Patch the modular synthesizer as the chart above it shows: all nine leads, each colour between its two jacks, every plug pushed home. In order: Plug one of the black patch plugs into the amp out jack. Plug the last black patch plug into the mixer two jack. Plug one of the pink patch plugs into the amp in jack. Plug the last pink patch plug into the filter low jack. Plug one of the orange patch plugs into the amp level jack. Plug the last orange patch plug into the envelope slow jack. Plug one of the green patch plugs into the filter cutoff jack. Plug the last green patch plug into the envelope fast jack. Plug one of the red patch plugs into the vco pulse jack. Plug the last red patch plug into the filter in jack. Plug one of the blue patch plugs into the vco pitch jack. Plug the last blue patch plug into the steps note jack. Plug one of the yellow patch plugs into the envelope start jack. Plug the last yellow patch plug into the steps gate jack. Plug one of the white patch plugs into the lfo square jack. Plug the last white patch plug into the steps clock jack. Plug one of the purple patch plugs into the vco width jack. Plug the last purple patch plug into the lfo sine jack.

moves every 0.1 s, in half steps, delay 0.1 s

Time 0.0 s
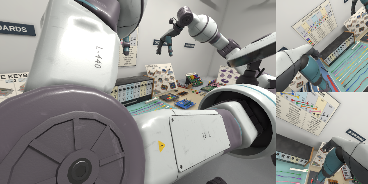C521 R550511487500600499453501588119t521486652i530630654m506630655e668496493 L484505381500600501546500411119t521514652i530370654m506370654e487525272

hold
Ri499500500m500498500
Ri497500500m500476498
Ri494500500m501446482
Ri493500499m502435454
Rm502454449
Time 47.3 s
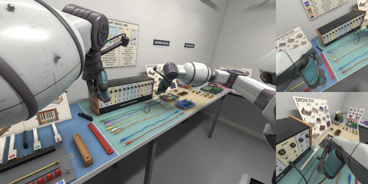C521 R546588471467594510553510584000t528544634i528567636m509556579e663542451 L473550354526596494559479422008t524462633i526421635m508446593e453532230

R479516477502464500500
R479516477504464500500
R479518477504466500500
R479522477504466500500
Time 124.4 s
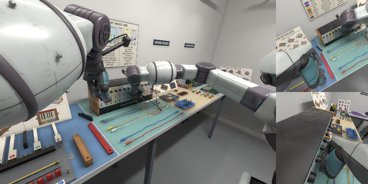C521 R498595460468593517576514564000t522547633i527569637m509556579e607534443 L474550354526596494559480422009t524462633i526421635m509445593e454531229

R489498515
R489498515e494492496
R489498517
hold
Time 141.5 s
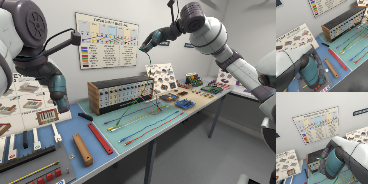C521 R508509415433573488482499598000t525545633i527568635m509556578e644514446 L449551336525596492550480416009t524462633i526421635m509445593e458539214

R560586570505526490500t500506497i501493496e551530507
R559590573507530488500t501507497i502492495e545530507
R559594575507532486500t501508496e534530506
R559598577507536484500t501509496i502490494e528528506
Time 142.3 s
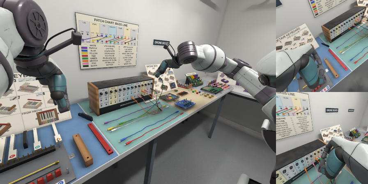C521 R532545444447582519522491597000t525545633i527568635m509556578e660526449 L449551337525596492550480416009t524462633i526421635m509445593e458539214

R480604525502554474500e379444489
R463594510500554474500e352432477
R448590503498554474500e338434466
R440586508497550478500e335442454
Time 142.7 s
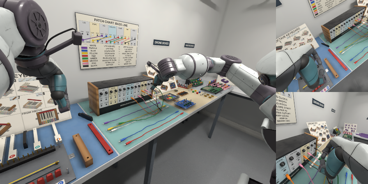C521 R534567454470588536553484584000t525545633i527568635m509556578e639520447 L449551337525596491550480416009t524462633i526421635m509445593e458539214

R437566526497538484500e361460454
R440548542497522490500e398478462
R451532549498510496500e434484472
R461520542e459494482
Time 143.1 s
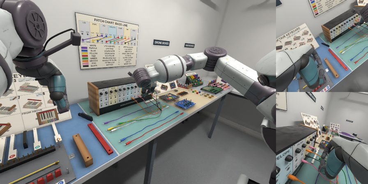C521 R523583458494592540573477564000t525545633i527568635m509556578e612512439 L449551336525596491550480416009t524462633i526421635m509445593e458539214

R478508525
hold
Rt500507496i502491494
Rt500504498i501494496
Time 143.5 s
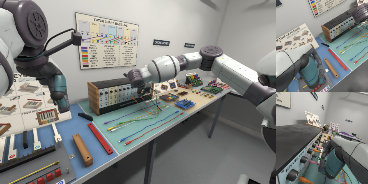C521 R517587465496592539575477562000t525545633i527568635m509556578e606511437 L449551337525596491550480416009t524462633i526421635m509445593e458539214

Rt500503499i501495497
hold
R498500498
hold
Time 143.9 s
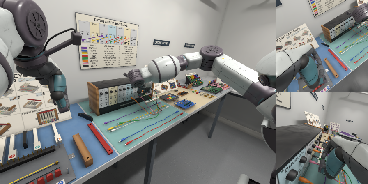C521 R517587465496592539574477563000t525545633i527568635m509556578e606511437 L449551336525596491550480416009t524462633i526421635m509445593e458539214

R498500498
hold
hold
hold
R495498510502500500500
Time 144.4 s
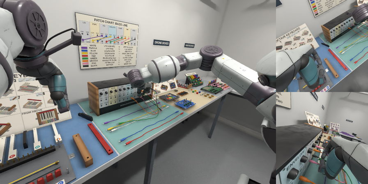C521 R517587464496592539574477563000t525545633i527568635m509556578e606511437 L449551337525596491550480416009t524462633i526421635m509445593e458539214

R489496519
R487496523502502502500
R489498521
R491498515
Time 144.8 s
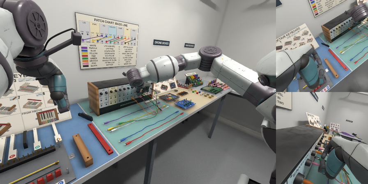C521 R515586468496591540575476562000t525545633i527568635m509556578e605512437 L449551337525596491550480416009t524462633i526421635m509445593e458539214

R491498511
R492498506
R494500506
hold
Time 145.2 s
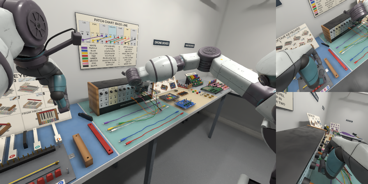C521 R513586470496591540575476562000t525545633i527568635m509556578e603513436 L449551337525596491550480416009t524462633i526421635m509445593e458539214

hold
Rt500505498i501494496
Rt500504499i501495497
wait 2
Rt501505498i501494496m500500501
